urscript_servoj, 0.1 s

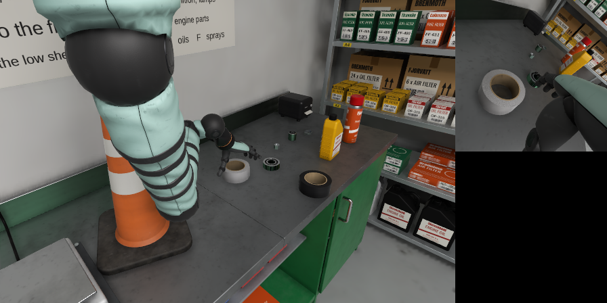R joints -47 20 92 73 -64 -34, 456 285 108, 1 1 -100, 100 7 1, 96, tips 15 -35 108, 28 127 109, 5 129 110, -18 127 107, -44 119 89. Torso joints 428. Base. Camera -143 -323 645, 60 64 -48, 72 -69 -3
servoj([-0.8252, 0.3410, 1.6029, 1.2809, -1.1245, -0.6017])
rq_move(0)
set_thumb([0.015, -0.035, 0.108])
set_index([0.028, 0.127, 0.109])
set_middle([0.005, 0.129, 0.110])
set_ring([-0.018, 0.127, 0.107])
set_little([-0.044, 0.119, 0.089])
set_torso([0.428])
set_base([0.000, 0.000, 0.0000])

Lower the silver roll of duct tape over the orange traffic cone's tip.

servoj([-0.7692, 0.3463, 1.5618, 0.9554, -1.1636, -0.4379])
set_thumb([0.015, -0.031, 0.111])
set_index([0.028, 0.126, 0.110])
set_middle([0.005, 0.127, 0.110])
set_ring([-0.018, 0.125, 0.109])
set_little([-0.043, 0.119, 0.090])
